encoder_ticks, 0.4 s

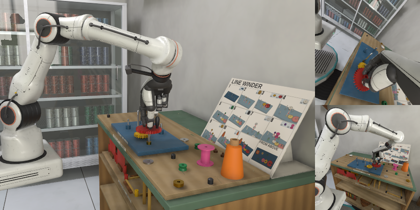R joints 52 23 83 -8 117 -163, 444 -324 119, -1 0 -100, 36 93 0, 10, tips 22 50 177, 34 82 178, 8 81 178, -14 61 79, -31 59 72. Torso joints 290. Base. Camera -91 -1173 389, 55 81 -20, 83 -56 2
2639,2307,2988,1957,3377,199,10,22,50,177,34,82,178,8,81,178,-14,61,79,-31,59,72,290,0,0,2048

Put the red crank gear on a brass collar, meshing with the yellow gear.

2638,2308,2998,1966,3362,203,0,20,68,171,32,73,175,8,73,174,-15,61,79,-31,59,72,290,0,0,2048
